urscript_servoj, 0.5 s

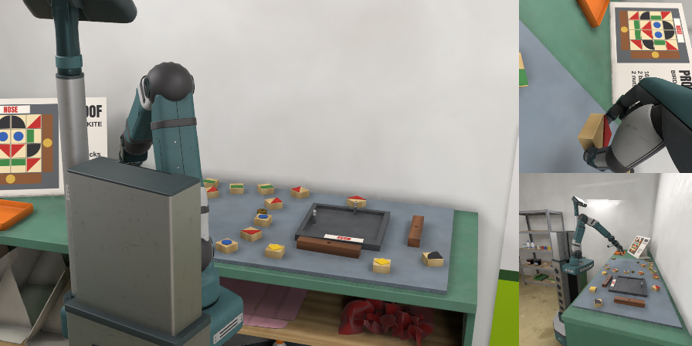R joints -53 9 121 5 -41, 385 418 94, 46 -3 -88, 9 100 1, 22, tips 15 22 124, 15 72 125, 6 45 64. Torso joints 489. Base. Camera -1081 -833 821, 82 47 -33, 51 -86 2
servoj([-0.9291, 0.1612, 2.1040, 0.0813, -0.7101])
rq_move(198)
set_thumb([0.015, 0.022, 0.124])
set_index([0.015, 0.072, 0.125])
set_middle([0.006, 0.045, 0.064])
set_torso([0.489])
set_base([0.000, 0.000, 0.0000])

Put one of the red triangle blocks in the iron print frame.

servoj([-0.6370, 0.0015, 2.2896, 0.0659, -0.7182])
rq_move(238)
set_thumb([0.016, 0.032, 0.122])
set_index([0.016, 0.061, 0.123])
set_middle([0.006, 0.045, 0.063])
set_base([0.000, 0.000, -0.0001])
